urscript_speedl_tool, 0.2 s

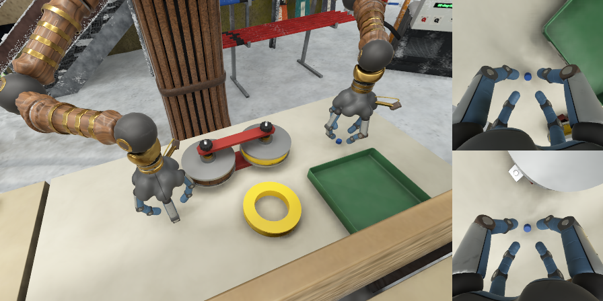R -199 576 337, 0 100 0, 46 0 -89, 61, tips 0 -41 179, 39 0 179, 0 40 179, -39 0 179. L 393 575 612, 0 100 0, 33 0 -95, 60, tips 0 41 180, 38 0 179, 0 -39 179, -38 0 179. Base. Camera 627, -4 73 69, 100 6 0

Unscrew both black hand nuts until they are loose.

speedl(in_tool([-0.002, -0.004, -0.189, -0.01, 0.00, 0.29]), a=5) # right
rq_move(180) # right
set_thumb([0.000, 0.000, 0.000]) # right
set_index([0.000, 0.000, 0.000]) # right
set_middle([0.000, -0.004, -0.005]) # right
set_ring([0.005, 0.000, 0.000]) # right
speedl(in_tool([0.001, 0.003, -0.237, -0.01, 0.00, 0.16]), a=5) # left
rq_move(181) # left
set_thumb([0.000, 0.004, 0.004]) # left
set_index([0.018, 0.000, 0.009]) # left
set_middle([0.000, -0.011, 0.010]) # left
set_ring([-0.009, 0.000, 0.009]) # left
set_base([0.000, 0.000, 0.00])
